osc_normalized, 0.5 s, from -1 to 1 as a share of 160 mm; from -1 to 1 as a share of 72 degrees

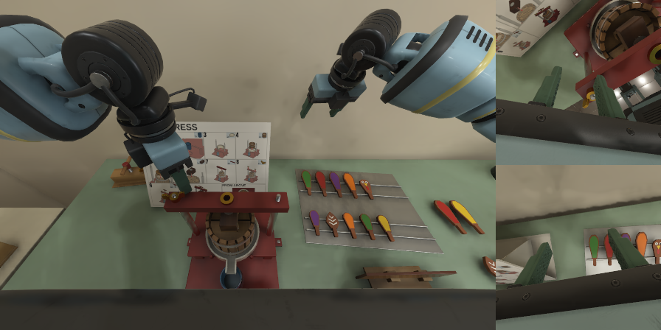R 617 -210 292, 41 3 -91, 7 -100 0, 80. L 378 139 283, 0 1 -100, -78 -63 -1, 46. Base. Head 0 48. Camera 174 0 552, 67 0 -74, 0 -100 0

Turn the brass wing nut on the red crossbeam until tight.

[0.000, 0.000, 0.000, 0.000, 0.000, 0.000, -0.46, -0.215, 0.165, 0.000, 0.003, 0.001, -0.013, 0.15, 0.000, 0.000, 0.000, 0.000, 0.000]
